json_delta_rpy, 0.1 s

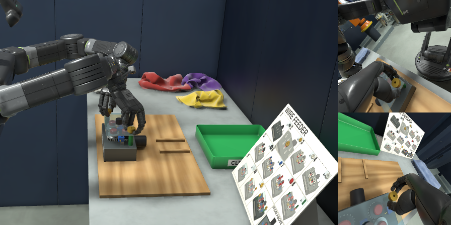R 514 -46 123, -1 1 -100, 68 -73 -1, 28, tips 16 25 125, 24 68 125, 6 68 125, -10 43 56, -22 42 51. L 445 115 122, 0 1 -100, 48 88 1, 27, tips 13 -25 124, 25 -66 126, 6 -69 125, -10 -43 56, -22 -41 51. Base. Camera 340 -1445 762, 19 91 -38, 98 -18 8

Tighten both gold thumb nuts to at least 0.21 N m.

{"right": {"position": {"x": -0.4, "y": 0.0, "z": 0.5}, "rotation": {"roll": -0.1, "pitch": -0.2, "yaw": 10.1}, "grip": 0.36, "index": {"index_x": 0.0, "index_y": 1.4, "index_z": 0.0}, "ring": {"ring_x": 0.0, "ring_y": -0.3, "ring_z": 1.8}, "little": {"little_x": 0.0, "little_y": -0.1, "little_z": 1.6}}, "left": {"rotation": {"roll": -0.1, "pitch": -0.2, "yaw": 10.6}, "grip": 0.37, "index": {"index_x": -0.4, "index_y": -1.1, "index_z": -0.4}, "ring": {"ring_x": 0.0, "ring_y": 0.1, "ring_z": 1.7}, "little": {"little_x": 0.5, "little_y": 1.1, "little_z": 0.8}}}
